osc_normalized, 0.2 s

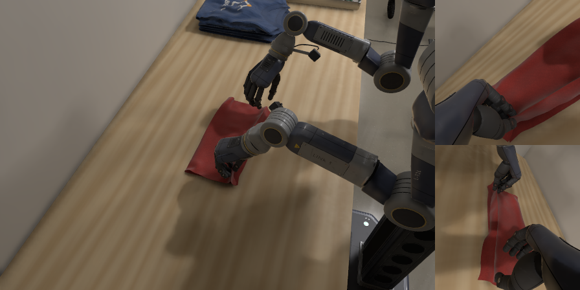R 406 -124 66, 0 0 -100, 52 85 0, 38, tips 15 20 124, 21 73 126, 4 73 125, -12 74 122, -27 76 109. L 436 125 34, -1 0 -100, -100 4 1, 0, tips 15 -37 125, 22 -51 126, 3 -51 126, -13 -47 122, -27 -49 110. Base. Camera 280 662 778, 22 -61 -76, -95 -31 -3

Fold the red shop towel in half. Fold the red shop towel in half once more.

[-0.021, 0.026, -0.034, 0.005, 0.003, 0.167, 0.21, 0.000, 0.000, 0.000, 0.000, 0.000, 0.000, 0.000, 0.000, 0.000, 0.000, 0.000, 0.000, 0.000, 0.000, 0.000, 0.000, 0.000, 0.000, 0.000, 0.000, 0.000, 1.00, 0.000, 0.000, 0.000, 0.000, 0.000, 0.000, 0.000, 0.000, 0.000, 0.000, 0.000, 0.000, 0.000, 0.000, 0.000, 0.000, 0.000, 0.000]
